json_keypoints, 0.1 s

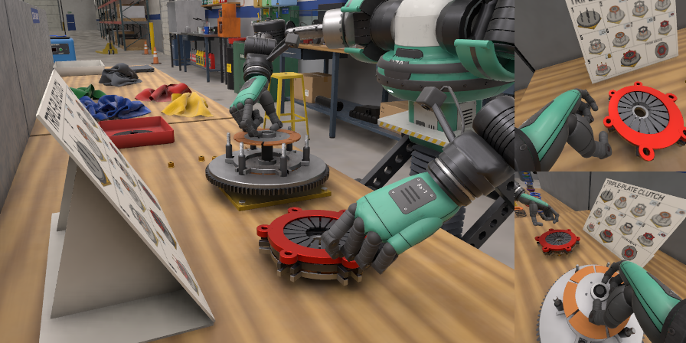R 447 -2 110, -22 38 -90, 87 49 0, 19, tips 18 24 107, 17 71 108, 6 45 63, -10 43 56, -22 41 51. L 495 408 62, 0 -45 -89, -100 0 0, 27, tips 16 -18 107, 16 -76 108, 6 -43 74, -10 -40 66, -21 -39 60. Base. Camera 796 820 342, -35 -88 -32, -93 37 -1
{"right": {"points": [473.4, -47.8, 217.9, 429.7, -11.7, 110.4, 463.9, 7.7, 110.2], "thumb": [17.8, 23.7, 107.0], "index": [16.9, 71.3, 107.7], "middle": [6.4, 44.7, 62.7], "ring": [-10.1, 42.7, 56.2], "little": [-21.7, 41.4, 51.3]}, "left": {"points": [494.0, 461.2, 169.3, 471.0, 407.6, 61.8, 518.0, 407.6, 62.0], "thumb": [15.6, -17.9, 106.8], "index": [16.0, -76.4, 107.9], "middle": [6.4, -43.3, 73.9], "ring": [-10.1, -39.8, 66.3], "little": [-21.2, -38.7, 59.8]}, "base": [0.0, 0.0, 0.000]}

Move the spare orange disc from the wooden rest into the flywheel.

{"right": {"points": [472.7, -48.4, 213.6, 435.7, -8.5, 106.0, 456.8, 3.5, 105.9], "thumb": [18.8, 35.8, 102.7], "index": [18.8, 59.7, 103.3], "middle": [6.5, 44.8, 62.7], "ring": [-10.6, 42.2, 56.4], "little": [-21.2, 41.2, 51.9]}, "left": {"points": [493.7, 461.0, 169.6, 470.7, 407.4, 62.1, 517.8, 407.4, 62.3], "thumb": [15.7, -17.8, 107.1], "index": [15.7, -77.0, 108.0], "middle": [6.5, -43.5, 73.7], "ring": [-10.2, -40.1, 65.6], "little": [-20.9, -38.6, 59.8]}, "base": [0.1, -0.1, 0.000]}
